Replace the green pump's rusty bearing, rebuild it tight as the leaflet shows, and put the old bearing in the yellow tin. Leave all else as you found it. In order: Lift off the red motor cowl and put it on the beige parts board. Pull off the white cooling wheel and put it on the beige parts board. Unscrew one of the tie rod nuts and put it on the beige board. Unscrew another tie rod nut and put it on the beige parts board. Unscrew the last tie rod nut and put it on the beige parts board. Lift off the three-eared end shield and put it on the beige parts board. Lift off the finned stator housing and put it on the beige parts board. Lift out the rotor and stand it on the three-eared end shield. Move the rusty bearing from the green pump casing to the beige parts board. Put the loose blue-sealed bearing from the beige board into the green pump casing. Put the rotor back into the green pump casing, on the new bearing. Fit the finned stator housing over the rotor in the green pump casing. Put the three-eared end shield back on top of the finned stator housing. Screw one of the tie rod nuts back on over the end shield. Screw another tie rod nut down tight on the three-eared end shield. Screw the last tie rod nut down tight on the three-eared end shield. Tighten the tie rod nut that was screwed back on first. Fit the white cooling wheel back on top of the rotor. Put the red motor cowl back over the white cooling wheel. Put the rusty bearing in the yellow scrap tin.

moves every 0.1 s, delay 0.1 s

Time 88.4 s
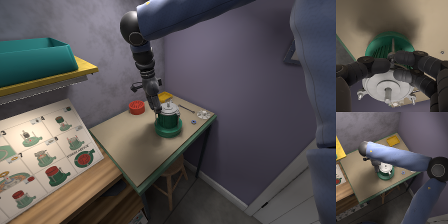C537 R486592382513599504467501594004t500486659i515513660m485513660e574472352 E492536

Rt500504500i500501500m500496501
Rt500500499i500499499m500501500
R499499499501501500500t500502497i500496498m500499498
Rt500505495i500493497m500497497
R499499499499495499500
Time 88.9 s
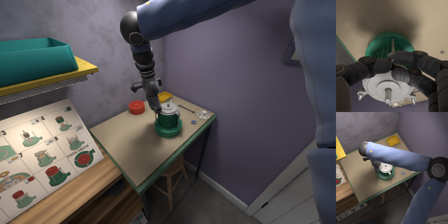C537 R486592382513599504467500594001t500488659i515512660m485510659e574472352 E492536

R499498501497478499500t500503498i500496499m500499500e496495497
R498498502495461498500t500504498i500496498
R498499502494453498500t500506497i500496498m500499500e493491494
R497499502493451498500t500507496i500495497m500498499
R496499502493451498500i500494497e492491493
